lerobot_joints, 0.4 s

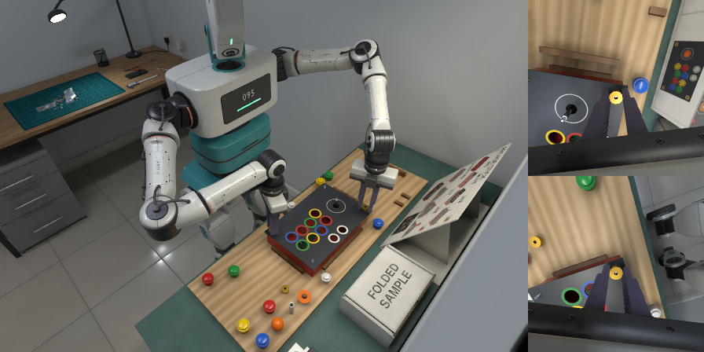R joints 71 39 -80 120 -103 96 -163, 364 -134 889, -1 -1 -100, -88 47 0, 22. L joints 107 20 -127 80 -67 63 157, 529 136 890, 0 0 -100, 95 30 0, 22. Torso joints 377. Base. Camera 813 -588 1681, -54 51 -67, 72 70 -4
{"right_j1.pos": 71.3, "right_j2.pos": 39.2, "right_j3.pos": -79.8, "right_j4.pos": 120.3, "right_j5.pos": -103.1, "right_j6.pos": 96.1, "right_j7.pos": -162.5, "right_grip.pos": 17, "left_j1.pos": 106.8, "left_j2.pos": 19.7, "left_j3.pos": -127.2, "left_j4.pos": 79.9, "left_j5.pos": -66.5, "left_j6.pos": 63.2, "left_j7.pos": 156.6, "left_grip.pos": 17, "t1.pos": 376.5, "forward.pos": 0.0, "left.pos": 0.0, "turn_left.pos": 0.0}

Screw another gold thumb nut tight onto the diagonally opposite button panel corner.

{"right_j1.pos": 70.7, "right_j2.pos": 39.5, "right_j3.pos": -79.4, "right_j4.pos": 120.7, "right_j5.pos": -103.6, "right_j6.pos": 95.9, "right_j7.pos": -156.9, "right_grip.pos": 0, "left_j1.pos": 106.2, "left_j2.pos": 20.0, "left_j3.pos": -126.6, "left_j4.pos": 79.7, "left_j5.pos": -67.1, "left_j6.pos": 63.7, "left_j7.pos": 151.0, "left_grip.pos": 0, "t1.pos": 376.3, "forward.pos": 0.0, "left.pos": 0.0, "turn_left.pos": 0.0}
